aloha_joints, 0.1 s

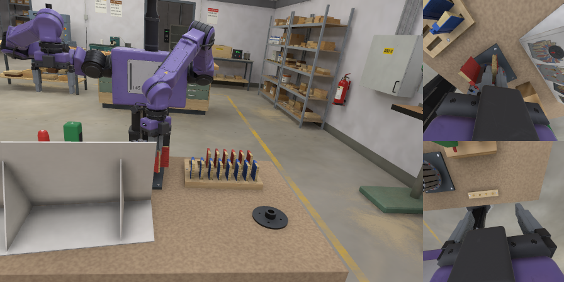R joints 148 80 58 125 -20 -132 94, 370 -318 289, 0 0 -100, 0 -100 0, 94. L joints 131 -9 27 80 0 -64 94, 538 28 131, -1 0 -100, 67 -74 -1, 11. Torso joints 781. Base. Camera 1401 19 515, -91 21 -36, 18 98 10
[2.295, -0.164, 0.467, 1.392, 0.000, -1.109, 1.647, 0.12, 2.576, 1.392, 1.008, 2.183, -0.344, -2.305, 1.634, 1.00, 0.781, 0.000, 0.000, 0.000]

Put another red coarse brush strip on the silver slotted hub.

[2.280, -0.169, 0.459, 1.397, -0.008, -1.082, 1.638, 0.00, 2.576, 1.393, 1.008, 2.184, -0.344, -2.306, 1.635, 1.00, 0.781, 0.000, 0.000, 0.000]
